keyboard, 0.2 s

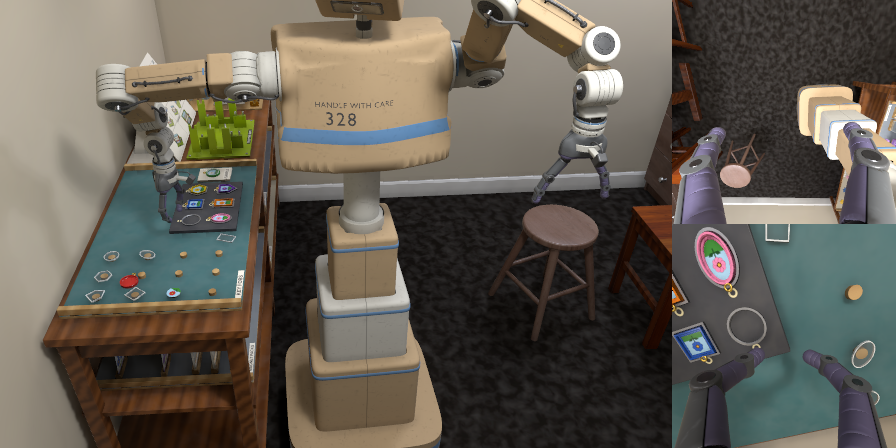R -487 986 1456, 0 100 0, -29 0 -96, 41, tips 0 -29 146, 0 29 147. L 481 685 1062, 0 100 0, -99 0 -11, 126, tips 0 75 146, 0 -74 147. Base. Camera 1070, -1 58 82, 100 1 0

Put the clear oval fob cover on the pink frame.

R> a24 f9 s49 e4
